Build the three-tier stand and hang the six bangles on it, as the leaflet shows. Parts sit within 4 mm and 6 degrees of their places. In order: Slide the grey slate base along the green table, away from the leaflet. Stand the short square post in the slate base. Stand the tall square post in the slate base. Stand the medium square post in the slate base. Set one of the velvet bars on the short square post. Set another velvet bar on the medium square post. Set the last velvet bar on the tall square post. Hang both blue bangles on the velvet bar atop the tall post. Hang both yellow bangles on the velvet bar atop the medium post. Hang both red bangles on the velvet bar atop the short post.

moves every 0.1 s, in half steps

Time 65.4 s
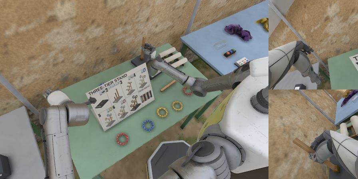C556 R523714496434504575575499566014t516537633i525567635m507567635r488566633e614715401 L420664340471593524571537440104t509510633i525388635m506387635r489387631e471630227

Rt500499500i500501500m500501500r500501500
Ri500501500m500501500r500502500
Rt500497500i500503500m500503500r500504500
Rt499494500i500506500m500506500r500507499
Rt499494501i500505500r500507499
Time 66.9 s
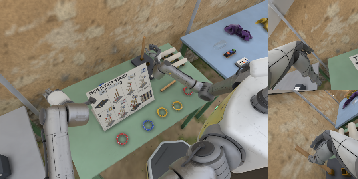C556 R532708485430498572572494570029t515528634i525573635m507573635r488575631e626720395 L420664340471593524571537440104t509510633i525388635m506387635r489387631e471630227

R518460483526480503500
R514464487529478504500
R511466486529476504500
R510470484528474503500e551486529
R511474482527472501500
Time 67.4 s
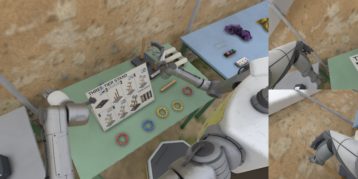C556 R534698480417481552555477580029t515528634i525573635m507573635r488575631e640718400 L420664340471593524571537440104t509510633i525388635m506387635r489387631e471630227

R511474482524472500500
R509476481523472498500
R508480479522470496500
R509482476522470496500
R509482476522470494500
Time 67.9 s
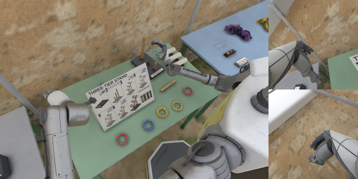C556 R535693473406476523532458585029t515528634i525573635m507573635r488575631e654713407 L420664340471593524571537440104t509510633i525388635m506387635r489387631e471630227

R509484476521470493500
R509486476518468492500
R509490476516468488500
R506492475516470486500
R505494473516472486500
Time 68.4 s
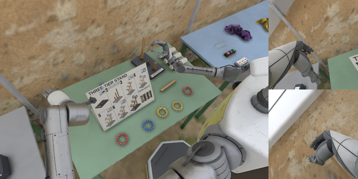C556 R536691465401485492502443582029t515528634i525573635m507573635r488575631e664702419 L420664340471593524571537440104t509510633i525388635m506387635r489387631e471630227

R507494472515472484500
R507498472515472480500
R507500472514472478500
R507502472511472477500
R508504474510474473500
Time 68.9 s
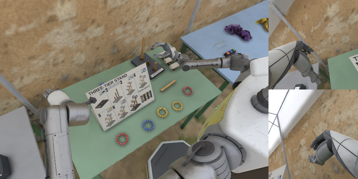C556 R538692457406507466470436571029t515528634i525573635m507573635r488575631e672686431 L420664341471593524571537440104t509510633i525388635m506387635r489387631e471630227

R508506474510476473500
R509510472511478471500
R509512472510480469500
R510512473509482467500
R509514476507484468500
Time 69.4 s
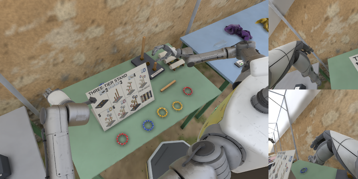C556 R540697449420535452441444558029t515528634i525573635m507573635r488575631e675668440 L420664341471593524571537440104t509510633i525388635m506387635r489387631e471630227

R509518476507484468500
R511520475508486465500
R511520477508490465500
R514522478508492465500
R514524478510494465500
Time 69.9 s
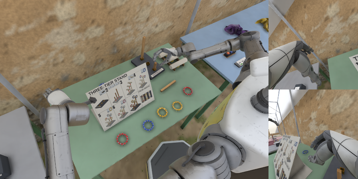C556 R544704443440561448421462547029t515528634i525573635m507573635r488575631e675655445 L420664341471593524571537440104t509510633i525388635m506387635r489387631e471630227

R514524478509496463500
R516526477509498463500
R516526477510500465500
R519528478511502466500e499524494
R519528480513506467500e497530493
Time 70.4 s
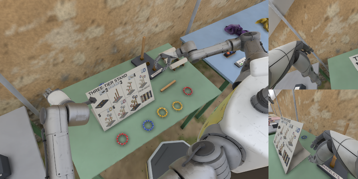C556 R549713438464582455412486546029t515528634i525573635m507573635r488575631e676655444 L420664341471593524571537440104t509510633i525388635m506387635r489387631e471630227

R520528482513508467500e491528495
R520528482514510469500e486526498
R522530481516512468500
R524532480517514470500
R527532481519516474500
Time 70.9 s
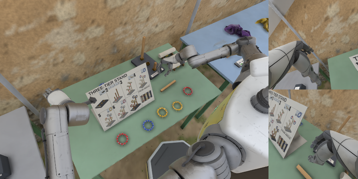C556 R555722434485594470417504555029t515528634i525573635m507573635r488575631e674663443 L420664341471593524571537440104t509510633i525388635m506387635r489387631e471631227

R528534480521518475500
R527536478522520476500
R527540478522520481500
R527544478524522485500
R525550477523522487500
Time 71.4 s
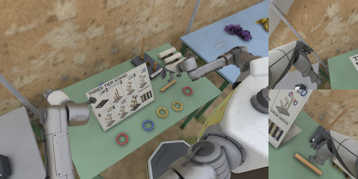C556 R563733430498600492430504571029t515528634i525573635m507573635r488575631e669677438 L420664340471593524571537440104t509510633i525388635m506387635r489387631e471631227

R519554480518518492500
R516556486513512494500
R511550490509508496500e492534477
R506538495e494518487
R502522499
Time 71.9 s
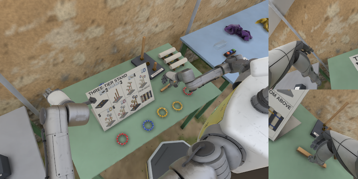C556 R566745428502600501437500578029t515528634i525573635m507573635r488575631e667689430 L420664340471593524571537440104t509510633i525388635m506387635r489387631e471630228

R502510499
hold
hold
hold
R502504499
R500512500
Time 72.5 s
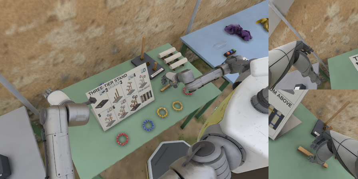C556 R566747428502600501437500577029t515528634i525573635m507573635r488575631e667689430 L420664340471593524571537440104t509510633i525388635m506387635r489387631e471630227

R500522500501500502500
R500530500
R501528497
R501520497
R502512499
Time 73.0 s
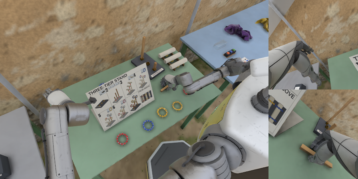C556 R565753428501600501437500577029t515528634i525573635m507573635r488575631e667692427 L420664340471593524571537440104t509510633i525388635m506387635r489387631e471630227

R503506501
hold
Ri500501500
R502500499
hold
Ri500500501m500499500r500498500
Rt501503500i500496500m500496500r500495500
hold
Rt500503501i500494500m500496501r500495500
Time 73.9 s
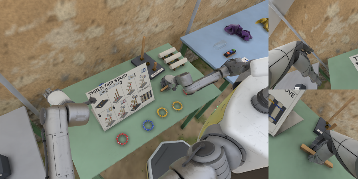C556 R565754428501600502437499577024t515530634i525571635m507570635r488570631e667693427 L420664340471593524571537440104t509510633i525388635m506387635r489387631e471630228

Rt500503500i500495500m500496500r500495500
Rt501503500i500495500m500495500r500495500
Rt501505500i500494500m500494500r500495500
Ri500495500m500495500r500495500
Rt501505500i500494500m500495500r500495500
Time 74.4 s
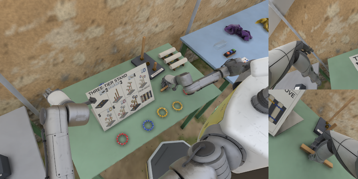C556 R565754428501600501437500577014t516533635i525563636m507563636r488563631e667693427 L420664340471593524571537440104t509510633i525388635m506387635r489387631e471630228

Rt500502499i500498499m500499499r500494500
R502502499499500503500t501511497i499495498m499497499r500498499
R504500498t502521493i498490496m499495497r501497499
R504494498500500500500t503527490i498487495m499494497r501496498
R501482502t503525491m500494497r500497499
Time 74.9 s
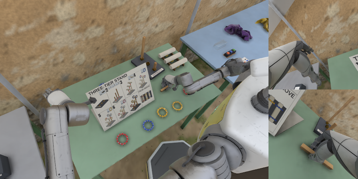C556 R565753427501600501437500577011t516535634i525562635m506562635r489561632e668692427 L420664340471593524571537440104t509510633i525388635m506387635r489387631e471630228

R501468502t502525491i498486494m500493497r500496498e494486516
R500450504t502524491e497478521
R499432507497500503500t502525491e498472525
R495418513493502508500t502525491i497487495r500497499e503460530
R491408519490502511500t502525491e507452534
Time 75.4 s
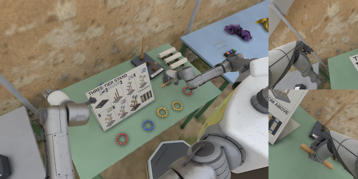C556 R564739429498600499437500578010t516535634i525562635m507561635r489561631e668686432 L420664340471593524571537440104t509510633i525388635m506387635r489387631e471631227

R488404527489500514500t502525491i498487495e510442535
R488404532488500517500t502525491e515438533
R484404536485500520500t502525491e518434529
R483408539481500522500t502525491
R481410544480502523500t502525491r500496498
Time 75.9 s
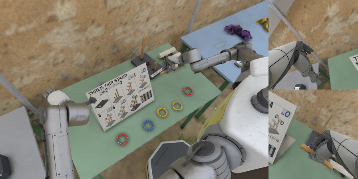C556 R559714438482597485437500578010t516535634i525562635m507562635r489561632e673669441 L420664341471593524571537440104t509510633i525388635m506387635r489387631e471630227

R482416546480502524500t502525491
R480424547480500524500t502525491
R478432548480500527500t502525491r500497499
R478440548480500527500t502525491
R479450549480500527500t502525491
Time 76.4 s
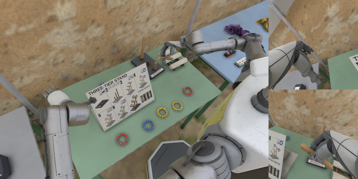C556 R552694450461586467437501578010t516535634i525562635m507562635r488561631e678656443 L420664341471593524571537440104t509510633i525388635m506387635r489387631e471630227

R479460549479502525500t502524491
R478470548479502525500t502524491
R477478546480500527500t502524491
R477488546480500527500t502524491
R478498548480500527500t502524491r500496498
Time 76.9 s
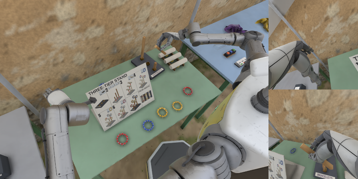C556 R545686462442566452437502577010t516535634i525562635m507562635r488561631e677654444 L420664341471593524571537440104t509510633i525388635m506387635r489387631e471630227

R478508548479500525500t502524491
R478518548479500525500t501524491
R478528548479500525500t501524491r500497499
R475540547479500525500t501524491
R475550545479500525500t501524491m500494498
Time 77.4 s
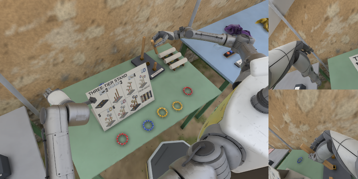C556 R537691475430539440436502577010t516535634i525562635m507562635r488561631e667665445 L420664341471593524571537440104t509510633i525388635m506387635r489387631e471630227

R477562541480500524500t501524491
R480572538483498521500t501524491
R483578530486498517500t501524491r501496498
R486576522489500514500t501524491
R492564512493500510500t501524491
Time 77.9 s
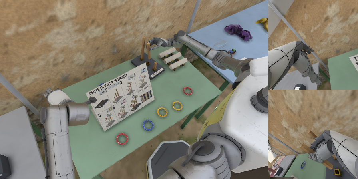C556 R531709485426515435434502575010t516535634i525562635m507562636r489561631e647690436 L420664341471593524571537440104t509510633i525388635m506387635r489387631e471630227

R497550503t501524491
R500532500t501524491r500497499
R502518499500502500500t501524491
R502508499t501524491
Rt501524491r500496498
